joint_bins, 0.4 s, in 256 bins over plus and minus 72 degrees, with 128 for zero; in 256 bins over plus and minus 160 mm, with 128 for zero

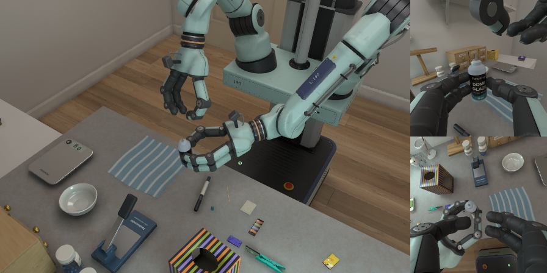R joints -4 37 32 76 -67 73 129, 727 -47 247, 40 12 -91, -23 -95 -22, 26, tips 0 -25 159, 15 23 160, -15 23 160. L joints -3 41 4 109 -34 -46 107, 761 -9 159, 72 -66 -21, -68 -73 -1, 29, tips 0 25 176, 15 -26 178, -15 -26 178. Torso joints 359. Camera 1286 394 843, -60 -40 -69, -56 83 0

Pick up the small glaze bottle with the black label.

128 130 128 128 126 127 130 44 128 128 128 128 128 128 128 128 128 132 138 127 124 127 101 116 23 128 128 128 128 128 128 128 128 128 128
